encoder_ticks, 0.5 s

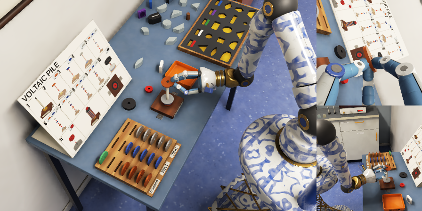R joints 23 52 9 131 -65 -81 51, 527 110 141, 67 74 -7, 64 -53 56, 1, tips 0 -7 146, 9 7 146, -6 2 145. Torso joints 570. Base. Camera -32 725 1171, 42 -40 -82, -69 -72 0
2310,2638,2149,3540,1312,1129,2626,1,0,-7,146,9,7,146,-6,2,145,570,0,0,2048

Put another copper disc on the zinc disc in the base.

2303,2716,2139,3501,1310,1111,2586,2,0,5,139,-9,-5,134,11,-5,134,570,0,0,2048
